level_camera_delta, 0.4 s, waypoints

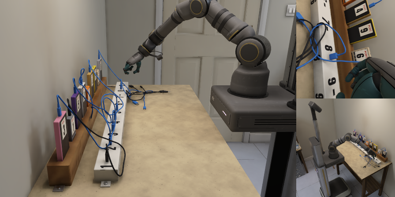R -82 331 1324, -23 93 28, -82 -3 -57, 14, tips 14 21 91, 14 58 92, 5 37 62. Base. Camera 1243, 0 33 95, 100 -1 0

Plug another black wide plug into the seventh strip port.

R500501502500500500499t500500500i500500500m500500499 B499437499
